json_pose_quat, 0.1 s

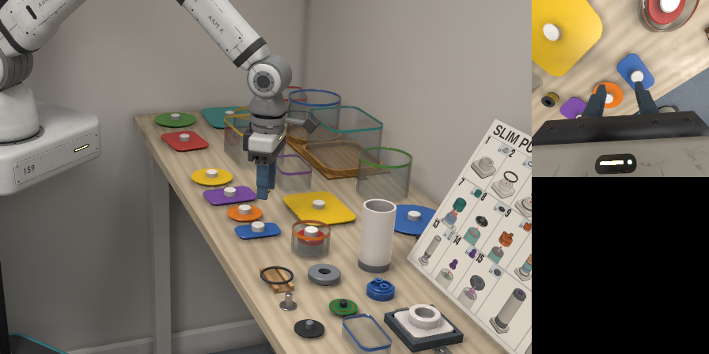R 643 122 85, 1 0 -100, 26 -97 0, 44. Base. Camera 1300 -1060 671, -45 81 -38, 87 50 4
{"arm": {"position": [0.643, 0.122, 0.085], "rotation": [0.000, -0.991, -0.130, -0.003], "gripper": 0.044}, "base": [0.000, 0.000, 0.000]}

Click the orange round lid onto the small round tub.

{"arm": {"position": [0.602, 0.135, 0.079], "rotation": [0.001, -0.991, -0.131, 0.000]}}
